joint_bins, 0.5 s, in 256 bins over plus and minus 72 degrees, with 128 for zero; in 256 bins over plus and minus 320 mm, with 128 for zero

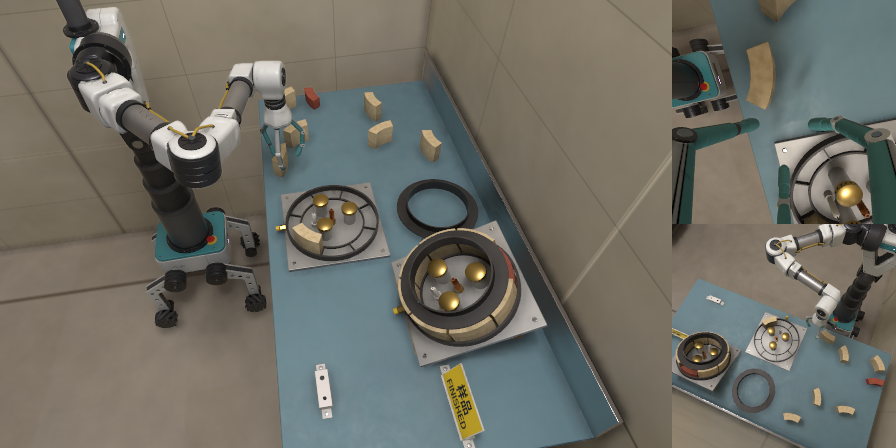R joints 88 56 -95 131 83 -86 119, 456 -192 124, 0 0 -100, 72 -69 1, 71, tips 0 -42 200, 36 21 200, -36 21 199. Torso joints 376. Base. Camera 465 -1252 1086, 8 62 -78, 98 -18 -4

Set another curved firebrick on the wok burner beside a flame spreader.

123 113 124 124 121 131 106 104 128 128 128 128 128 128 128 128 128 128 128 128 128
